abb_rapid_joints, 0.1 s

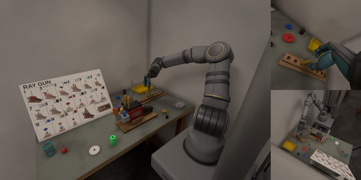R joints -108 -36 -108 103 -62 37 42, 543 -118 117, -1 1 -100, 97 -25 -1, 30, tips 12 18 105, 20 61 106, 5 60 106. Torso joints 438. Base. Camera -79 437 507, 73 -52 -45, -59 -80 -3
MoveAbsJ [-108.3,-35.8,-108.4,103.4,-61.9,37.4,42.0], vmax, fine, tool0;
g_MoveTo 29.7;
Set_thumb [12.5,18.2,104.7];
Set_index [20.3,60.6,105.7];
Set_middle [5.2,60.4,105.5];
Set_torso [437.8];
Set_base [0.0,0.0,0.0];

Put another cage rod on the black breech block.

MoveAbsJ [-108.9,-36.0,-109.4,103.6,-62.7,36.7,42.8], vmax, fine, tool0;
g_MoveTo 28.1;
Set_thumb [12.5,21.1,104.7];
Set_index [20.3,57.1,105.7];
Set_middle [5.2,57.4,105.5];
Set_base [0.0,-0.1,0.0];
